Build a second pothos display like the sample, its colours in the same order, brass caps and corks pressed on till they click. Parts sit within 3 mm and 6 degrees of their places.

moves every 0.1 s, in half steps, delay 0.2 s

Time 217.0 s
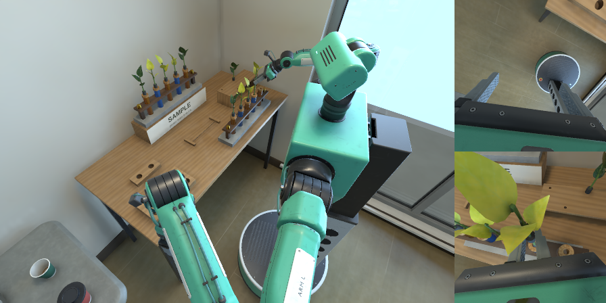C548 R542692554431571516523500597017e669635522 L470661318500600499536501593110e515635242

R500556500
R503552499
R503540499
R503528499
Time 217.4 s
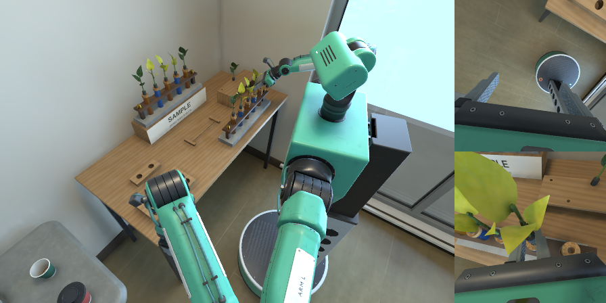C548 R542703554431571516523500597017e666636525 L470661318500600499536501593110e515635242

R503518499
R503510499
hold
R503502499
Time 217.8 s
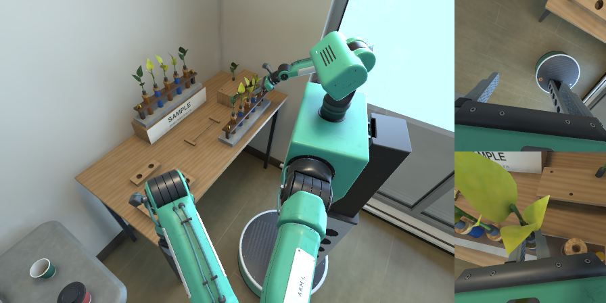C548 R542709554431571516523500597017e665636526 L470661318500600499536501593110e515635242

hold
hold
R502500501500500500500
hold
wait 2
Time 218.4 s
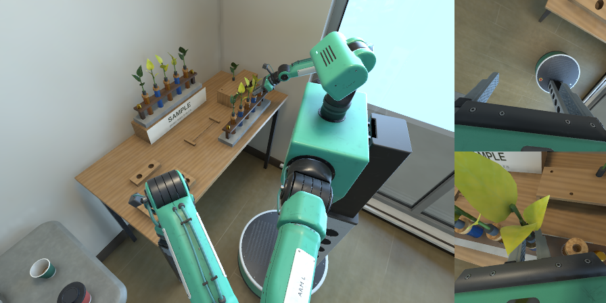C548 R542709554431570516523500597017e665636526 L470661318500600499536500593110e515635242

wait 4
R503500499500500500521
hold
R503500499
R501500498
R504496498
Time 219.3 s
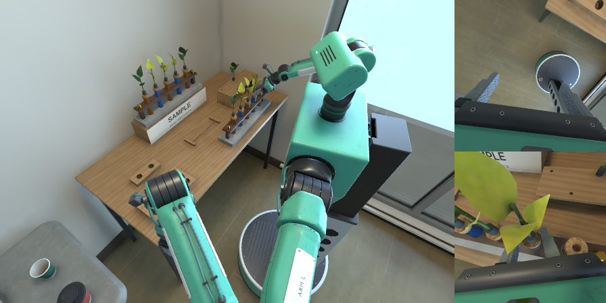C548 R543710554431570516523500597038e665636526 L470661318501600499536501593110e515635242

R520488494
R539480492
R556472486500502500500
R561466490500504500500e547484445
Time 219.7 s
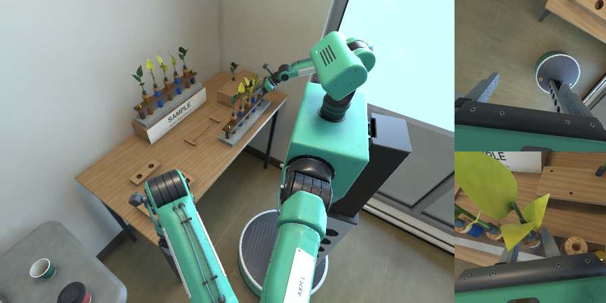C548 R545708554431570516523500597038e668634523 L470661318501600499536501593110e515635242

R555470511500508500500
R534478536500510500500
R503494569498512499500
R476508589498512499500
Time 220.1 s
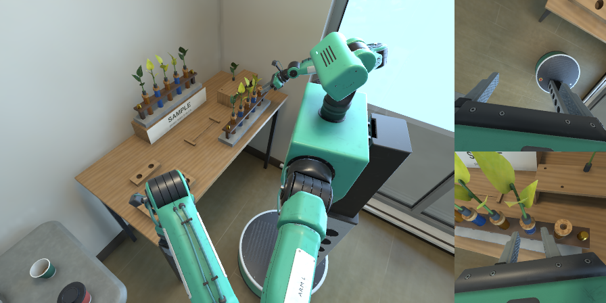C548 R556702555432570519527500596038e676632514 L470661317500600499536500593110e515635242

R455516600500514500500e444520564
R446520599500514500500e435522568
R444522595502514501500e429522566
R442524594502514501500
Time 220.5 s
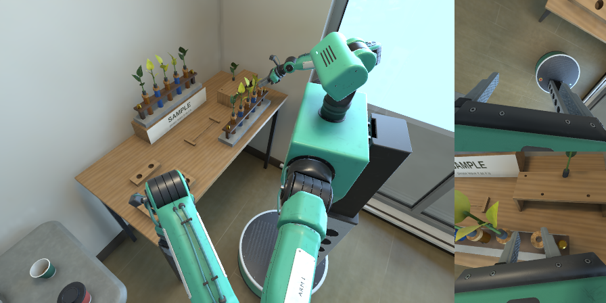C548 R550704573434571525535500593038e665635526 L470661318500600499536500593110e515635242

R441524593500514500500
R439526591500516500500
R437530590503516499500
R439532587503514499500
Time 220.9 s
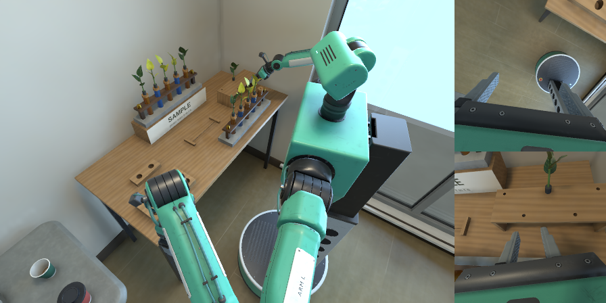C548 R537710593437571530544501590038e648638538 L470661318500600499536501593110e515635242

R443534578500512500500
R449534565500512500500
R462528544
R475520527502506501500
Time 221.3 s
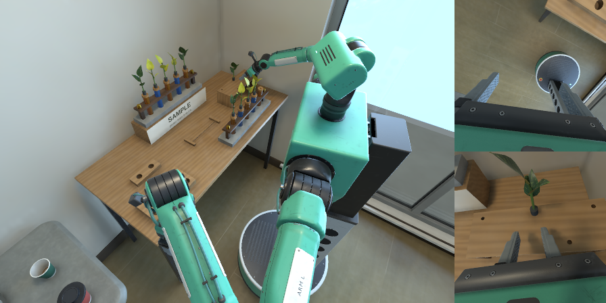C548 R524718610440571536552501585038e629642547 L470661318500600499536501593110e515635242

R491510511
hold
hold
hold
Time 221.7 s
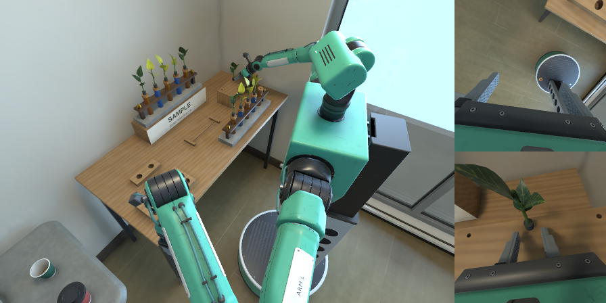C548 R519722615441571539555501583038e624643548 L470661318500600499536501593110e515635242

hold
hold
R498496499
hold
hold
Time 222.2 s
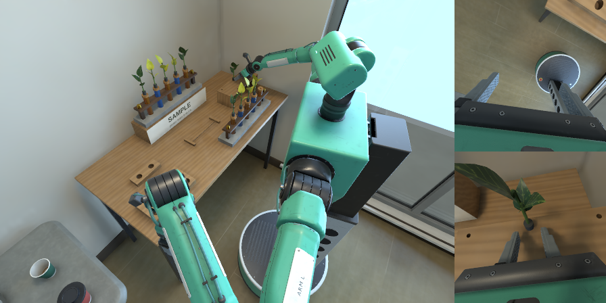C548 R519722615441571539555500583038e623643548 L470661318500600499536501593110e515635242

R501498498
R494500501
R486504507
R479508510
R478510512
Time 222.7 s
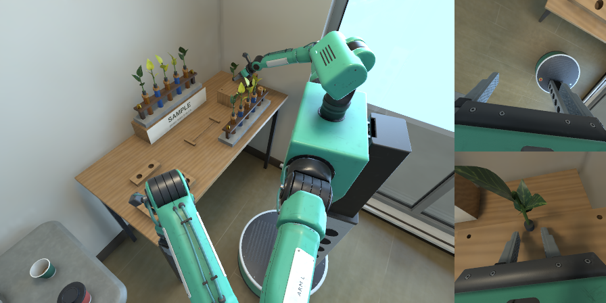C548 R518722615441571539555501583038e621644549 L470661318500600499536501593110e515635242

R482508510
R490504508500500500462
R495500504
hold
